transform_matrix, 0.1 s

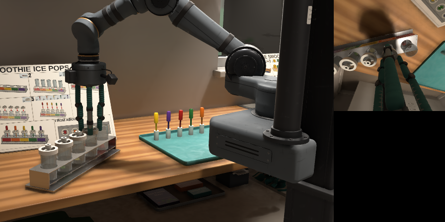R 564 248 106, 0 0 -100, 85 -52 0, 47. Base. Camera -497 865 445, 73 -64 -23, -65 -76 2
matrix: 0.519 0.855 -0.001 0.564 0.855 -0.519 0.000 0.248 0.000 -0.001 -1.000 0.106; gripper: 0.047
base: 0.000 0.000 0.000

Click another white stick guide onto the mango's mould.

matrix: 0.519 0.854 -0.011 0.564 0.855 -0.519 0.003 0.248 -0.003 -0.011 -1.000 0.107; gripper: 0.059
